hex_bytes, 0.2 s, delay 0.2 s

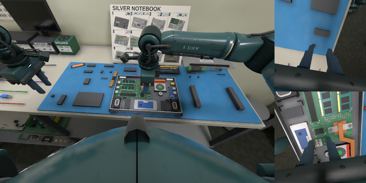R 37 366 312, 0 100 -1, 6 1 100, 29. L -374 338 292, 1 100 0, -7 0 -100, 32. Base. Head 0 52. Camera 438, 0 78 62, 100 0 0

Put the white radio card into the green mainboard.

800800800800800800D8E800800800800800800B5E800800800800800
